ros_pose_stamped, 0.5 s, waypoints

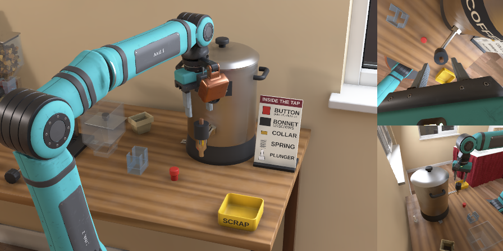R 434 -211 1026, 1 -5 -100, 58 -81 5, 54. Base. Camera -1035 -331 1731, 89 9 -46, 9 -100 -2
pose: {position: {x: 0.4344, y: -0.2112, z: 1.0263}, orientation: {x: 0.952, y: 0.304, z: -0.003, w: 0.026}}
gripper: {position: 0.0540}
base: {forward: 0.0000, left: 0.0000, turn_left: 0.000}

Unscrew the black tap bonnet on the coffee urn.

pose: {position: {x: 0.4344, y: -0.2173, z: 0.9636}, orientation: {x: 0.977, y: 0.215, z: 0.000, w: -0.001}}
